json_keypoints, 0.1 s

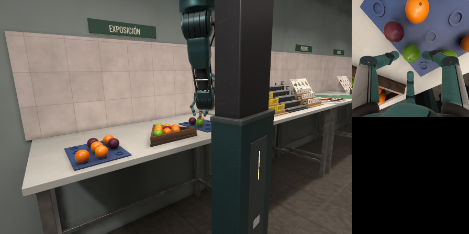R 375 -354 90, 14 -4 -99, -96 -23 -13, 59, tips 0 -37 152, 33 19 152, -33 19 152. Base. Camera -437 603 323, 72 -66 -19, -68 -73 -4
{"arm": {"points": [358.3, -348.9, 208.5, 413.6, -345.1, 95.0, 337.4, -363.3, 84.8], "thumb": [0.0, -37.5, 151.8], "index": [32.8, 18.9, 152.2], "middle": [-33.0, 19.0, 152.3]}, "base": [0.0, 0.0, 0.000]}

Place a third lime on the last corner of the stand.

{"arm": {"points": [358.4, -349.9, 207.3, 413.9, -346.7, 93.9, 337.7, -364.8, 83.6], "thumb": [0.0, -37.6, 151.8], "index": [33.0, 18.7, 152.1], "middle": [-33.0, 19.3, 152.2]}}
